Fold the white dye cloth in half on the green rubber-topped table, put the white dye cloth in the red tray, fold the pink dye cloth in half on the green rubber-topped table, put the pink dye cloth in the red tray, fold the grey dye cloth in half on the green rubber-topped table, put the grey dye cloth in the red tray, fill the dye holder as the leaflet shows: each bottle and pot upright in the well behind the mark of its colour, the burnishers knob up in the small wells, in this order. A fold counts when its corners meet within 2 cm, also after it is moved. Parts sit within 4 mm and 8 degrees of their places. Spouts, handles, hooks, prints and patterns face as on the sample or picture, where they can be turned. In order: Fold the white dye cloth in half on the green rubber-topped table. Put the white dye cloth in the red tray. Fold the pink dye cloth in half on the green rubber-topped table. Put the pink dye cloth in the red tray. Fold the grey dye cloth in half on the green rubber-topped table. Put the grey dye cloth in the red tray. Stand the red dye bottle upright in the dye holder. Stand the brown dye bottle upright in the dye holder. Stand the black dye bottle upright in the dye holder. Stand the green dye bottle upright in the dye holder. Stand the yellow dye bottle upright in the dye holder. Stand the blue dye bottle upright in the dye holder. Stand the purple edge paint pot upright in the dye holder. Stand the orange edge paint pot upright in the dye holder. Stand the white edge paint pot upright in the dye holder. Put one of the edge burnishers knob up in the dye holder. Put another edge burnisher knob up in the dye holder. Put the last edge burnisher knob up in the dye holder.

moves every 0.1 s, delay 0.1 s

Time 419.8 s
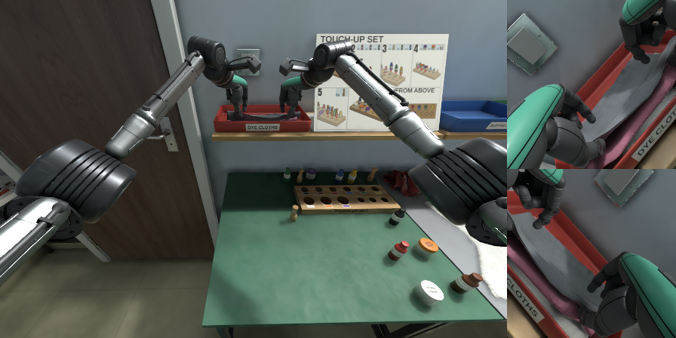C536 R529544395493598520465478591014t515527624i515567625m507544574r490540566l479539560e575537295 L491544394507598520468521408014t515473624i515433625m506456575r490460566l478461559e440539297 E500528

R500489499 L500489499
R500487499 L500487499
R500485498500500501500 L500485498501500500500
R500484497501500501500 L500484497502500499500
R500484496502500501500 L499484497502500499500
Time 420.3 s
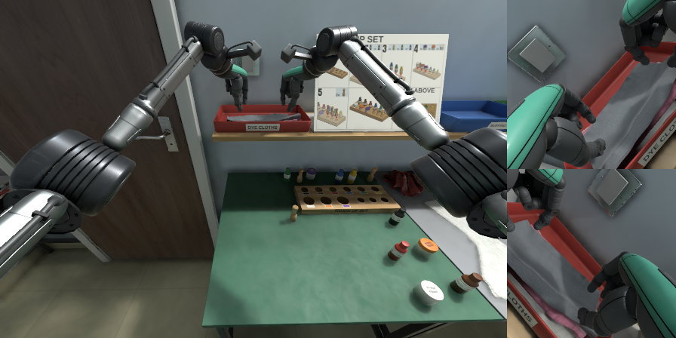C536 R529537395492597521465478591014t515527624i515567625m507544574r490540566l479539560e574534295 L491537393508597521468523408014t515473624i515433625m506456575r490460566l478461559e440535297 E500528

R500484495503500501500 L498483496502500499500
R500484494503500501500 L497483494503500499500
R499485492503500501500 L497485493503500499500
R499486492503500501500 L497487493503500499500
R500488492502500501500 L497488493
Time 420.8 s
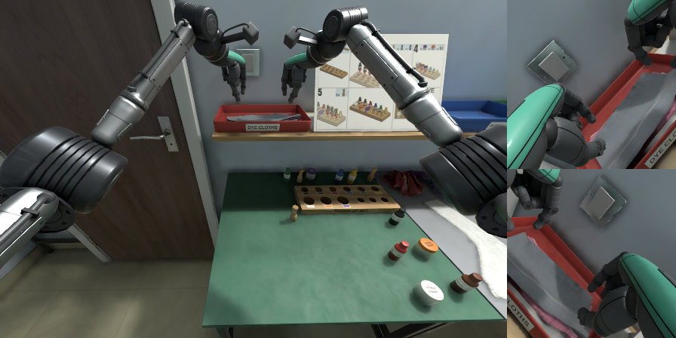C536 R528530392490596526466473590014t515527624i515567625m507544574r490540566l479539560e576533294 L490530391510596526468527409014t515473624i515433625m506456575r490460566l478461559e438535297 E500528

R500490493 L497490494502500500500
R499491494501500501500 L498491494
R499492495502500501500e507497498 L498493495501500499500
R500495496e506498498 L498495497501500499500e494498500
L499498499
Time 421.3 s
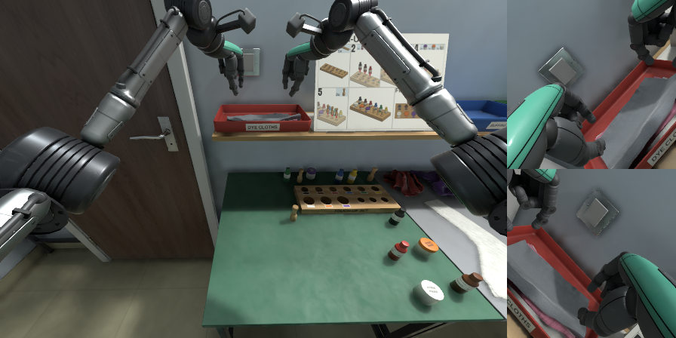C536 R528525389489595529466469589014t515527624i515567625m507544574r490540566l479539560e580532293 L489525388510595529469530410014t515473624i515433625m506456575r490460566l478461559e435535296 E500528

hold
hold
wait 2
R501500491500501500500 L494500498t500501500
R502501483501501500500t500499500i500501500 L487500496500501500500i500499500
R503501478502502500500 L482500495
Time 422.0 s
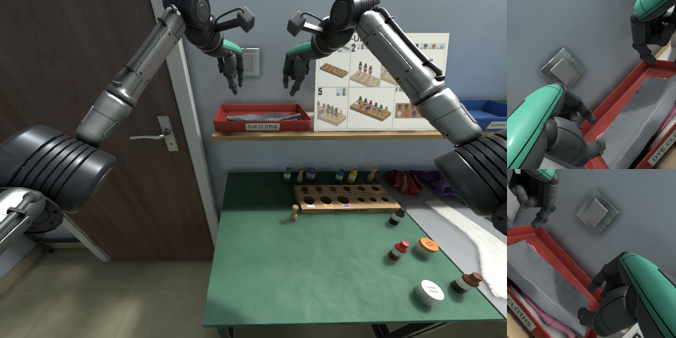C536 R528525386489595529467469589014t515527624i515567625m507544574r490540566l479539560e583534292 L487525388511595529469531410014t515474624i515433625m506456575r490460566l478461559e432535296 E500528

R503502476 L481500494501501500500t500501500
R504504474501502501500 L479500494501502500500
R506505472502502501500t500499500i500501500 L476501494t500501500i500499500
R507507470502502501500 L473502493500502500500
R508509470502502501500t500498500i500502500 L470502492501502500500t500501500i500498500
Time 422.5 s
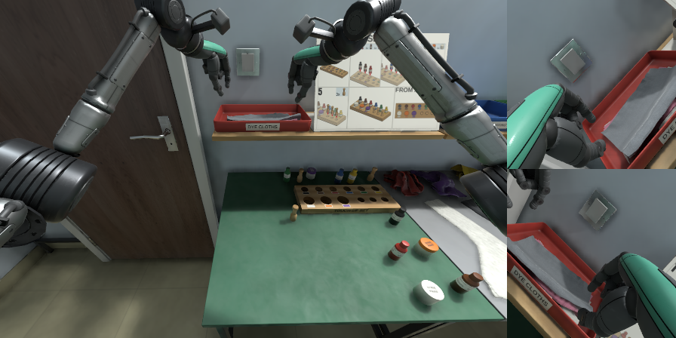C536 R531527373489594533471465589015t515526624i515568625m507544574r490540566l479539560e594540286 L476525385511595530466532411016t515475624i515432625m506456575r490460566l478461559e423539294 E500528

R509510470502503501500 L467502492501502500500
R511512470502504500500e525509480 L466503492500502500500t501502500
R512515471502504500500e526508478 L465504491500502500500
R513518473503504501500t500499500i500501500 L464504491500502500500t500502500
R513521475502504501500 L465504492500502500500t500501500i500499500
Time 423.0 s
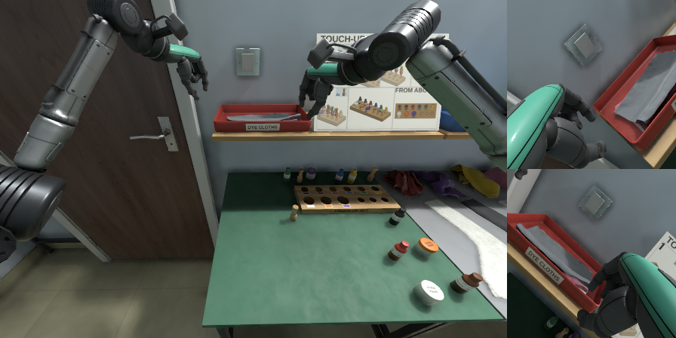C536 R536534358490592539477460589018t515524624i515570625m507544574r490540566l479539560e607546275 L459527381513594530463533413019t515477624i515430625m506456575r490460566l478461559e411545288 E500528

R514521477502504500500t500499500 L467503492500502500500
R514523480502503500500i500501500 L470505492500502500500
R513522483502503501500t501499500 L472505493501502500500t500501500i500499500
R512520486502503501500 L475504494e485503488
R511519488502503500500i500501500 L477503495500501500500
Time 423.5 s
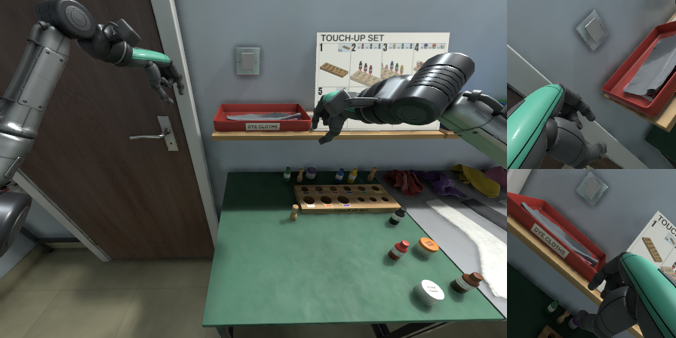C536 R542543348492590544483456588019t515523624i515571625m507544574r490540566l479539560e615549264 L443529377514594531460534415020t515477624i515429625m506456575r490460566l478461559e403547284 E500528

R510518490501502500500 L479503495500502500500
R509517492501502500500 L482504496
R506510495 L489502498
hold
hold
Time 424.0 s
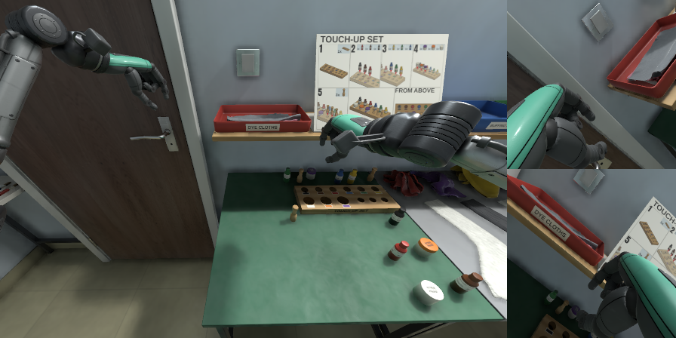C536 R547553344493588547486453587020t515522624i515572625m507544574r490540566l479539560e621550254 L434531375515594531459534416021t515478624i515429625m506456575r490460566l478461559e399549279 E500528

hold
hold
R509504498499500498500t500499500 L501502492500502499500
R518509497498500495500 L503505485500504499500
R522511495497499494500 L504507481500504500500
R523511494497499494500t500499500i500501500 L505507481500505500500
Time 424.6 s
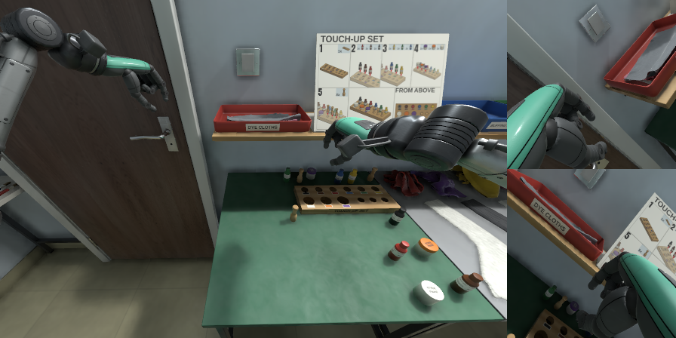C536 R551555343496589545485455588021t515522624i515572625m507544574r490540566l479539560e623548251 L434532372516594530457534417021t515478624i515429625m506456575r490460566l478461559e397550277 E500528

R524512494497499493500 L504508481500505500500
R524513495497499492500t500499500 L505510481500506499500
R526514495497499492500 L506511480500506499500
R527516494497499492500t500499500i500501500 L508512480500506500500
R528516493496499491500 L509513479500507500500
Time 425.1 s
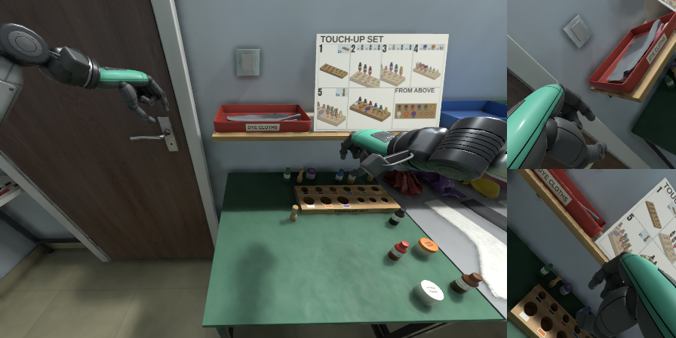C536 R564562340507591540478462590022t515521624i515573625m507544574r490540566l479539560e627542240 L437537362520594529449535421021t515478624i515429625m506456575r490460566l478461559e392556271 E500528

R529517492496499490500t500498500i500501500 L510515479500508499500
R530519492496499489500 L511517480501508499500
R529520492496499489500i500501500 L512518481501508499500
R528520492495499488500 L513520484500508500500
R527521491495499488500t500499500i500501500 L515521487500509500500
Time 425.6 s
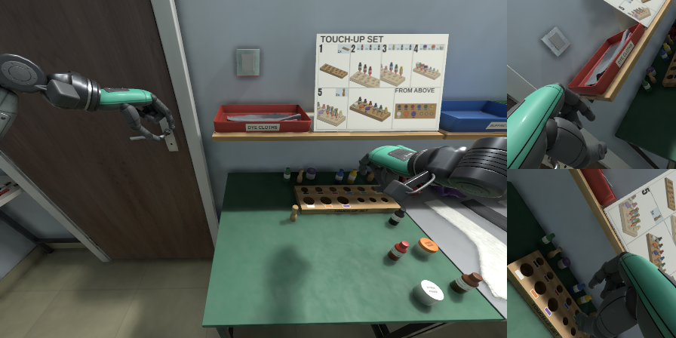C536 R582572335525591534469475592025t515519624i515574625m507544574r490540566l479539560e629534228 L443546350525593528439537430021t515478624i515429625m506456575r490460566l478461559e388563261 E500528

R525522491495499488500 L517523491500510499500
R522522490496499489500 L518524495500510499500
R521522490498500490500 L519526498500511499500
R520522490499500492500 L520528500500512499500
R519522490499499494500 L521529501501512499500
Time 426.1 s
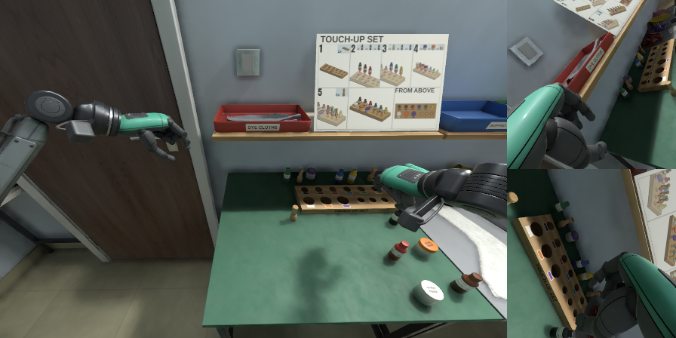C536 R595584330543586528464487593026t515519624i515575625m507544574r490540566l479539560e629529223 L453559347530592523427538443021t515478624i515429625m506456575r490460566l478461559e391570260 E500528

R519522490500499494500i500501500 L523530502501511499500
R518521490500500494500 L524530502500511499500
R515520490500500494500 L525531503500511499500
R514519491500499494500 L524531504501511499500
R513519491500499495500 L524531505501510499500
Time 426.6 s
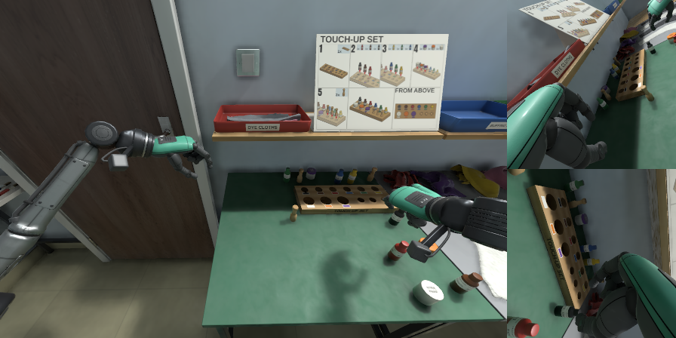C536 R604594325551581528462492592026t515519624i515576625m507544574r490540566l479539560e628526221 L464574348536592517418540458021t515478624i515429625m506456575r490460566l478461559e397576263 E500528

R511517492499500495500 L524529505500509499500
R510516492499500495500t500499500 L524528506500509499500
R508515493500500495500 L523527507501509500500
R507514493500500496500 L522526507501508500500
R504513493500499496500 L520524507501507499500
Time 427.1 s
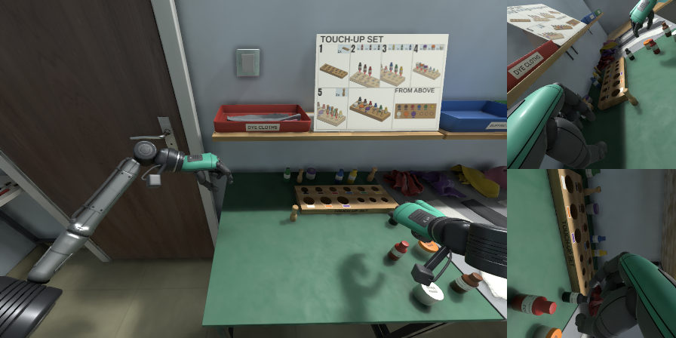C536 R610604321559576528461496592027t515518624i515576625m507544574r490540566l479539560e628526220 L479591351540591511412541475021t515478624i515429625m506456575r490460566l478461559e410582269 E500528

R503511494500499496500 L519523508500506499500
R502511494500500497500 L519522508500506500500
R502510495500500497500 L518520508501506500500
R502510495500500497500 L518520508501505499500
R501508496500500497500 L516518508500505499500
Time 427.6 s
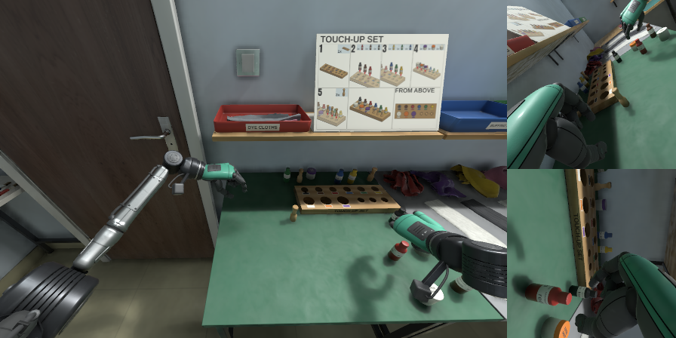C536 R612609318563573529460498592027t515518624i515576625m507544574r490540566l479539560e629527221 L488602354542591507411542485021t515478624i515429625m506456575r490460566l478461559e418583274 E500528

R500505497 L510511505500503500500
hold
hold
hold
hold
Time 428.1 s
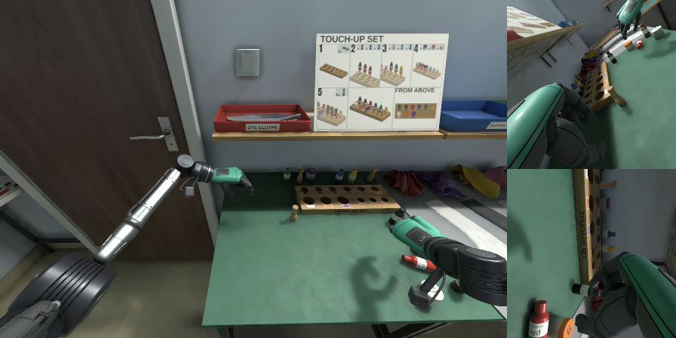C536 R612611317564571529460500592027t515518624i515576625m507544574r490540566l479539560e629528221 L492607356542590505410543489021t515478624i515429625m506456575r490460566l478461559e423583276 E500528

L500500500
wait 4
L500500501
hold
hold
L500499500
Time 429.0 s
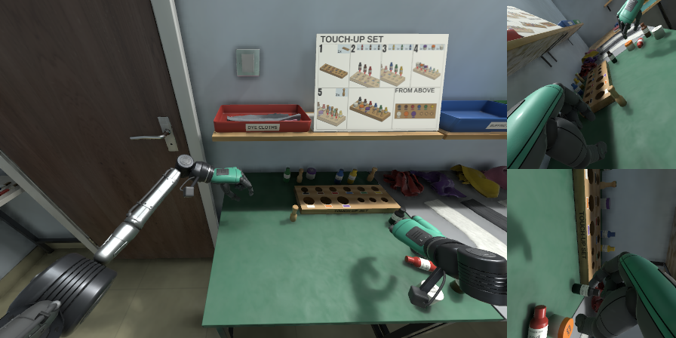C536 R612611317564571529460500592027t515518624i515576625m507544574r490540566l479539560e629528221 L492607356542590505410543489021t515478624i515429625m506456575r490460566l478461559e424583277 E500528

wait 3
R501500500499501500500
R502500499499502500500
R504500499500504501500
R504501499500505501500
R505501499500506501500
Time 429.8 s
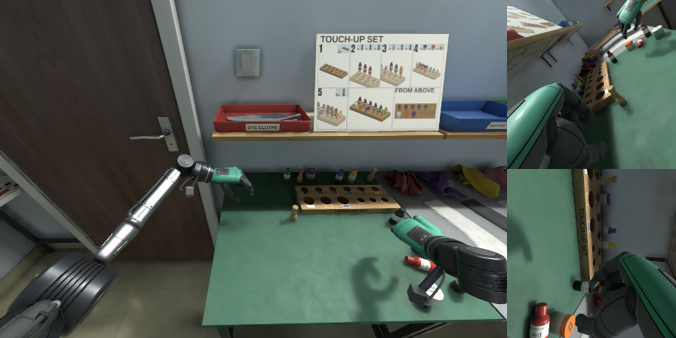C536 R614612317565572525464500593027t515518624i515576625m507544574r490540566l479539560e629529222 L492607356542590505410543489021t515478624i515429625m506456575r490460566l478461559e424583277 E500528

R505500499500507501500
R505500499500507501500
R505501499499507501500
R506502499499507501500
R506501500500507501500
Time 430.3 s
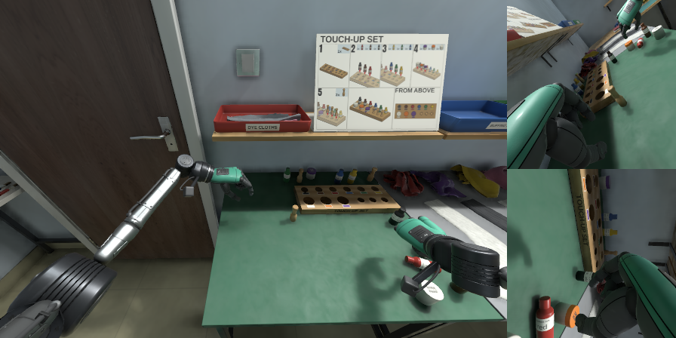C536 R616612316566573517475500597027t515518624i515576625m507544574r490540566l479539560e629530223 L492607356542590505410543489021t515478624i515429625m506456575r490460566l478461559e424583277 E500528

R505501500500507501500
R504501499500506501500
R505502499500507501500
R506502499500507501500
R505502500499507502500
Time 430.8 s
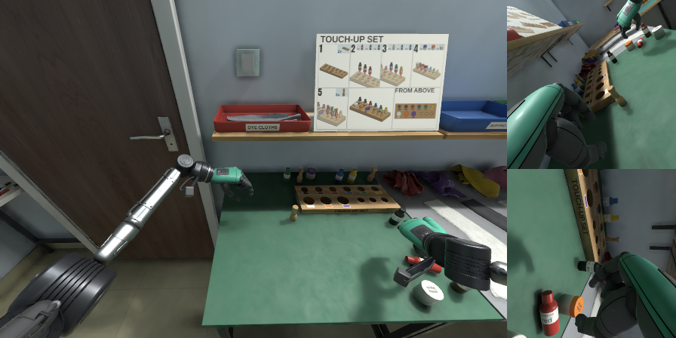C536 R620614315566575508489500599027t515518624i515576625m507544574r490540566l479539560e629533225 L492607356542590505410543489021t515478624i515429625m506456575r490460566l478461559e424583277 E500528

R505502499499507502500
R505502499500507501500
R505503499500508501500
R504503500500508501500
R504503500500507501500
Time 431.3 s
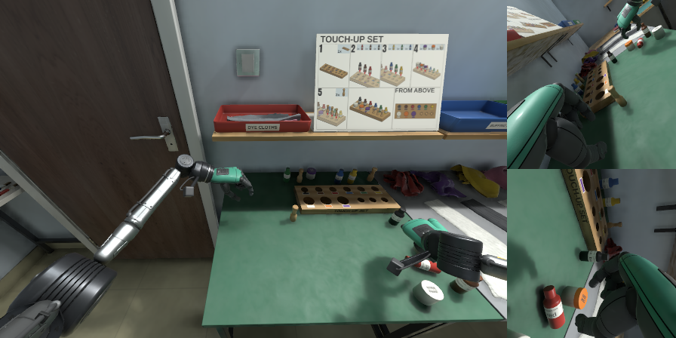C536 R622615314564577498503500600027t515518624i515576625m507544574r490540566l479539560e629536227 L492607356542590505410543489021t515478624i515429625m506456575r490460566l478461559e424583277 E500528

R505503499500507502500
R505503499500507502500
R504503499500507501500
R504504499500506501500
R504504499501506501500
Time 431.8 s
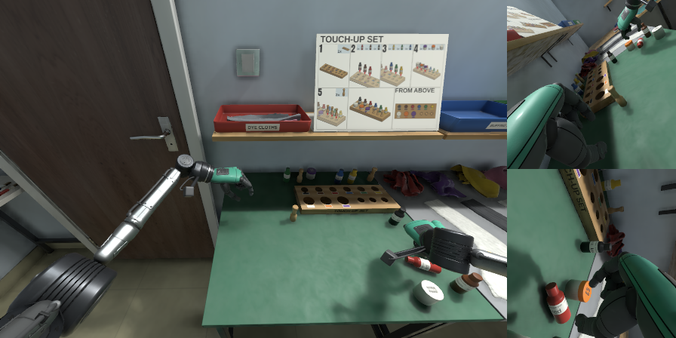C536 R624617314561578490515500599027t515518624i515576625m507544574r490540566l479539560e629538229 L492607356542590505410543489021t515478624i515429625m506456575r490460566l478461559e424583277 E500528

R503504499501506502500
R503504500500506502500
R504504500500506501500
R504504500500506501500
R503505499500506501500
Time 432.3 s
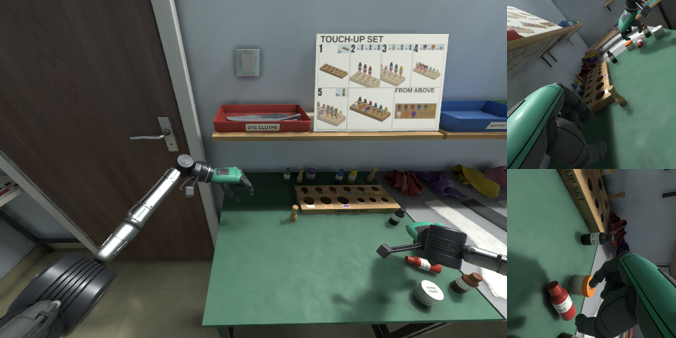C536 R626620313558580484526500597027t515518624i515576625m507544574r490540566l479539560e629541230 L492607356542590505410543489021t515478624i515429625m506456575r490460566l478461559e424583277 E500528

R503504499500506501500
R503504499500505501500
R503504500501504501500
R502504500501504501500
R501502499500503501500
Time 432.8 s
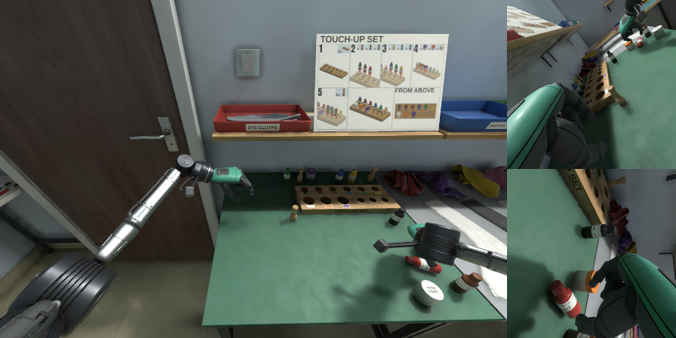C536 R627622313554581480535500594027t515518624i515576625m507544574r490540566l479539560e628543232 L492607356542590505410543489021t515478624i515429625m506456575r490460566l478461559e424583277 E500528

hold
R500500500
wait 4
R500501500
R500502500
R500504499
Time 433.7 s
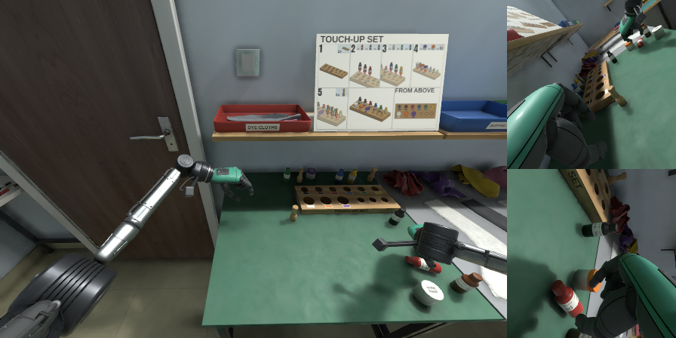C536 R628623313554582479536500593027t515518624i515576625m507544574r490540566l479539560e628544232 L492607356542590505410543489021t515478624i515429625m506456575r490460566l478461559e424583277 E500528

R500505499
R500506500
R500505501
R500505500
R500505500
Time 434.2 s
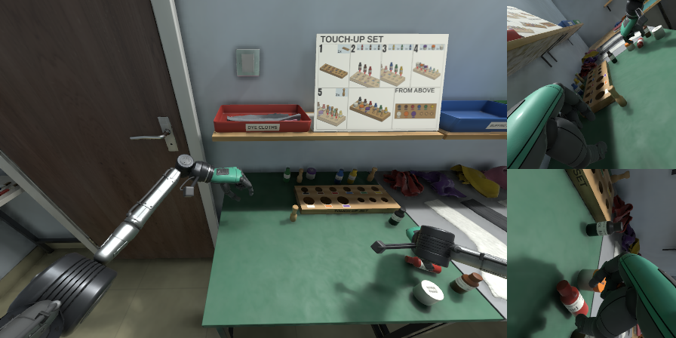C536 R628625313554582479536500593027t515518624i515576625m507544574r490540566l479539560e628545233 L492607356542590505410543489021t515478624i515429625m506456575r490460566l478461559e424583277 E500528

R500506500
R500506500500501500500
R500506499
R499505499
R499505500
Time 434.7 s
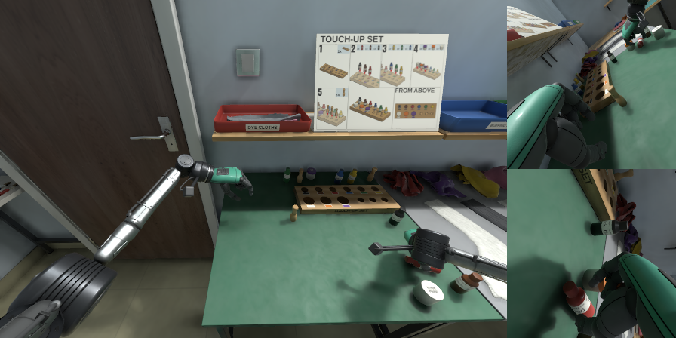C536 R628629313554582478537501593027t515518624i515576625m507544574r490540566l479539560e628547234 L492607356542590505410543489021t515478624i515429625m506456575r490460566l478461559e424583277 E500528

R500506500
R500506500
R500505500
R500504500501500500500
R500503500
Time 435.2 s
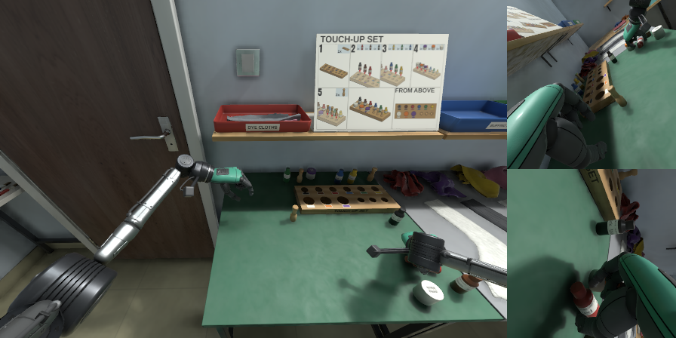C536 R627632313554582479537500593027t515518624i515576625m507544574r490540566l479539560e627548235 L492607356542590505410543489021t515478624i515429625m506456575r490460566l478461559e424583277 E500528

hold
hold
Rt500501500i500499500
Rt500506500i500494500
Rt500511500i500489500
Rt500511500i500489500
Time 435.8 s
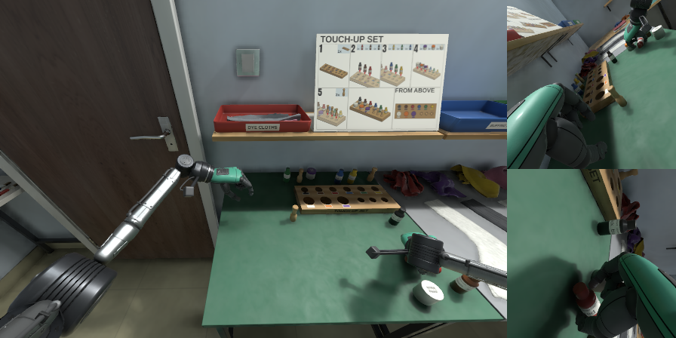C536 R627632313554582479537500593019t515523624i515571625m507544574r490540566l479539560e627549235 L492607356542590505410543489021t515478624i515429625m506456575r490460566l478461559e424583277 E500528

Rt500502500i500498500
Rt501507499i501492498m500500498r500500498l500500498
Rt502514496i503485495m500500497r500500497
Rt502518495i503482494m500500497l501500497
Rt502519494i503481494m500500497r500500497
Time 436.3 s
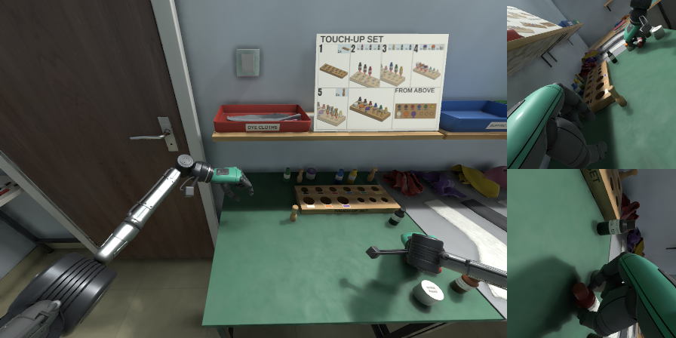C536 R628632313554582479537500593013t515527624i516566625m507544572r490540563l479539558e627549235 L492607356542590505410543489021t515478624i515429625m506456575r490460566l478461559e424583277 E500528

Rm500500497r500500497l501501497
Rm500500497
Rm500500497r500500497l500500498
Rm500500497l500500498
Rt502518495m500500497r500501497l500500498
hold
Rm500500497r500501498l500501498
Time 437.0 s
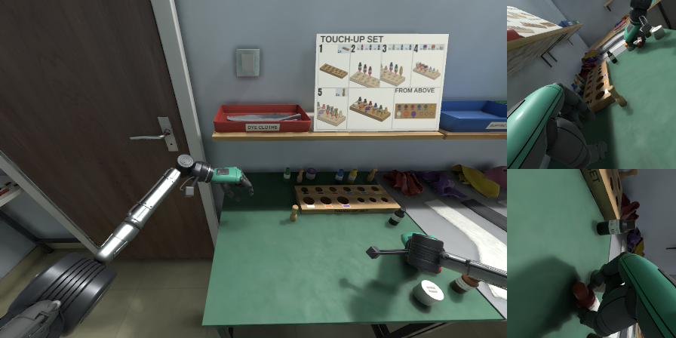C536 R628632313554582479537500593012t515528624i516566625m507544565r490541558l479540553e627549235 L492607356542590505410543489021t515478624i515429625m506456575r490460566l478461559e424583277 E500528

R500499500
R500496500
R500491500500500501500m500501499r499501499l500501499
R500485500
R499479500500500502500
R498475500
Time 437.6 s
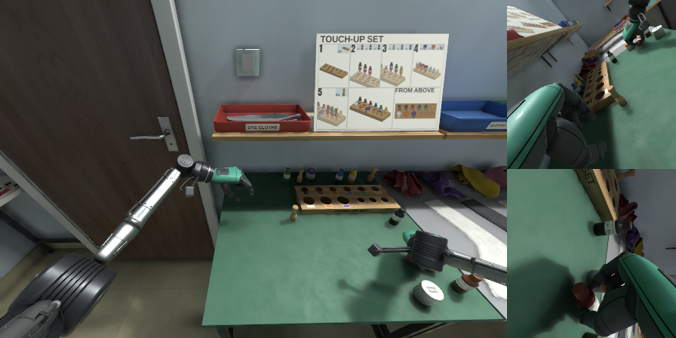C536 R627629313553582479537500593013t515527624i516566625m507545563r490542556l478542551e628547234 L492607356542590505410543489021t515478624i515429625m506456575r490460566l478461559e424583277 E500528

R498474500501500502500
R498475500501500502500
R497477501501500504500
R497480501502501506500
R496482503504501508500
